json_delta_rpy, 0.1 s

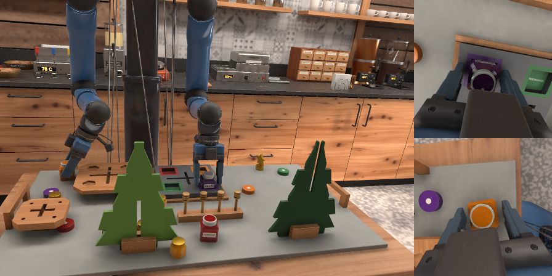R 321 -259 49, 6 -48 -88, -99 -12 0, 66. L 455 197 57, 24 0 -97, 0 -100 0, 66. Base. Camera 1350 -46 541, -91 23 -34, 22 97 8

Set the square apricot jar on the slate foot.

{"right": {"position": {"x": 0.1, "y": -0.1, "z": -0.5}, "grip": 0.28}}
